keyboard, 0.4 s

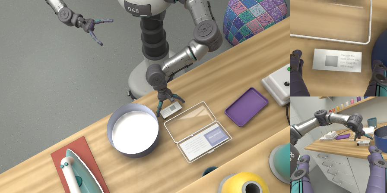R -257 863 646, 89 7 -44, -45 25 -86, 83, tips 0 -50 96, 8 49 97, -8 49 97. L -21 1024 381, 26 87 -43, -86 1 -51, 83, tips 0 57 92, 8 -56 92, -8 -57 93. Camera 1927, -11 91 39, 99 12 0

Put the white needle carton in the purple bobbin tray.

L> f5
